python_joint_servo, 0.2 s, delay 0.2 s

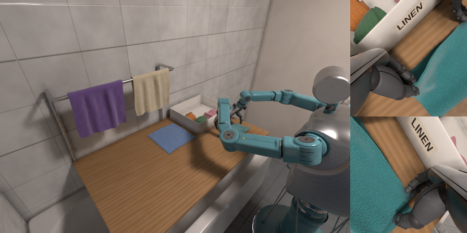R joints 97 21 -85 74 76 -78 32, 605 -91 29, -35 -14 -93, 86 34 -37, 48, tips 15 15 124, 21 79 125, 4 79 125. L joints 87 23 -62 79 68 -98 50, 577 112 61, -50 -9 -86, -87 2 50, 0, tips 15 -38 126, 22 -51 126, 4 -51 125. Torso joints 185. Base. Camera 24 975 762, 67 -53 -51, -63 -78 -1
right.servo_j([1.702, 0.359, -1.491, 1.289, 1.319, -1.354, 0.564])
right.gripper.move(0.048)
right.move_thumb(0.015, 0.015, 0.124)
right.move_index(0.021, 0.079, 0.125)
right.move_middle(0.004, 0.079, 0.125)
left.servo_j([1.521, 0.396, -1.086, 1.373, 1.181, -1.716, 0.879])
left.gripper.move(0.000)
left.move_thumb(0.015, -0.038, 0.126)
left.move_index(0.022, -0.051, 0.126)
left.move_middle(0.004, -0.051, 0.125)
torso.move(0.185)
base.move(0.000, 0.000, 0.000)

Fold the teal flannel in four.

right.move_middle(0.004, 0.078, 0.125)
left.servo_j([1.537, 0.313, -1.100, 1.106, 1.212, -1.734, 0.772])
left.move_thumb(0.016, -0.051, 0.121)
left.move_index(0.021, -0.042, 0.123)
left.move_middle(0.005, -0.048, 0.124)
